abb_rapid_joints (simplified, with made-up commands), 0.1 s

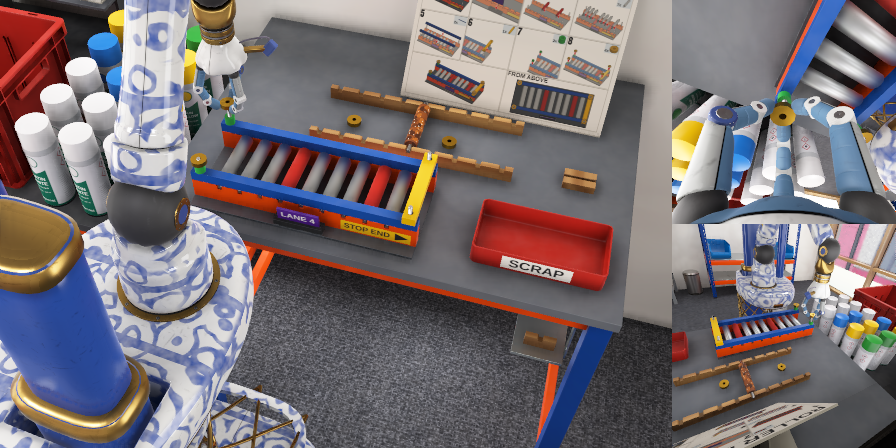R joints -4 24 12 112 -7 45 -159, 469 102 118, 0 0 -100, -100 1 0, 24, tips 0 -20 146, 16 9 146, -18 10 146. Torso joints 538. Base. Camera -529 -518 1077, 61 25 -75, 36 -93 -1
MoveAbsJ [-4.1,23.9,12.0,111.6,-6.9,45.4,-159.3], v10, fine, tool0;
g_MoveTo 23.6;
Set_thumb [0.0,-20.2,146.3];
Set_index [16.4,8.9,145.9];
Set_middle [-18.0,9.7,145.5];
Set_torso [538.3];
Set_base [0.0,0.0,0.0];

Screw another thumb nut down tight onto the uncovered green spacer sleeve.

MoveAbsJ [-4.0,24.4,11.9,111.9,-7.1,44.5,-159.3], v30, fine, tool0;
g_MoveTo 8.8;
Set_thumb [0.0,-11.6,142.7];
Set_index [6.3,1.6,141.2];
Set_middle [-9.4,3.6,141.5];
